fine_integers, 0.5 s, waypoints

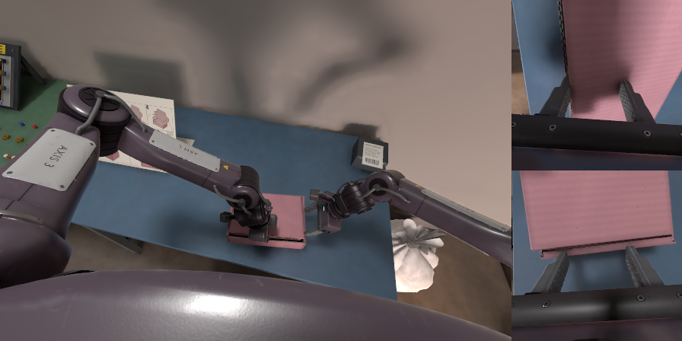R 399 -132 866, -1 42 -91, 100 0 -2, 71. L 359 4 882, 18 -18 -97, 98 1 18, 58. Base. Head 7 57. Camera 118 7 1578, 54 7 -84, 12 -99 0
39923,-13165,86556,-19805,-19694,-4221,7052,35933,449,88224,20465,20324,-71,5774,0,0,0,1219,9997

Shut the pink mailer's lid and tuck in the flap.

40161,-13082,85485,-20150,-19705,-4308,6995,35359,393,87701,20439,20992,-664,7174,-15,-23,-1,1237,9999
